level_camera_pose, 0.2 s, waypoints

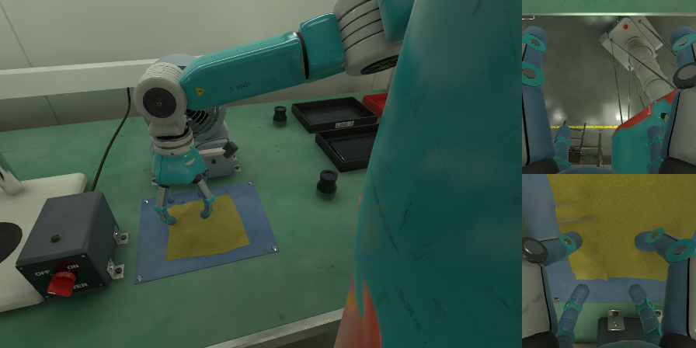R -137 365 374, -1 100 -1, -48 -1 -88, 66, tips 0 -40 123, 39 0 123, 0 39 123, -39 0 123. L -224 -124 80, 0 100 0, 50 0 87, 126, tips 0 73 123, 73 0 123, 0 -73 123, -73 0 123. Camera 408, 0 62 79, 100 0 0
R466591343499600499452499412066t500500500i500500500m500500500r500500500 L444469270500600500550500587126t500500500i500500500m500500500r500500500

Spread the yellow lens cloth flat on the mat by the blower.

R465592344499600499453499412058t500505500i495500500m500495500r505500500
